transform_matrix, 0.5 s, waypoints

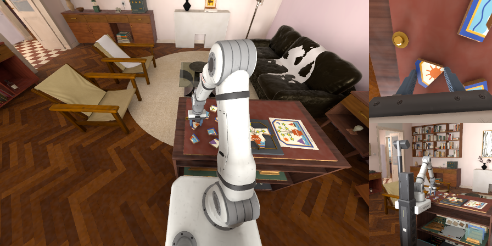R 530 103 855, 0 0 -100, 11 -99 0, 57. Base. Head 3 52. Camera 0 154 1530, 62 3 -78, 5 -100 0
matrix: 0.994 0.110 0.005 0.530 0.110 -0.994 0.001 0.103 0.005 -0.001 -1.000 0.855; gripper: 0.057
base: 0.000 0.000 0.000
head: 0.052 0.900

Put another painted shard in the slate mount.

matrix: 0.998 0.058 0.007 0.530 0.058 -0.998 0.001 0.085 0.007 -0.001 -1.000 0.897; gripper: 0.054
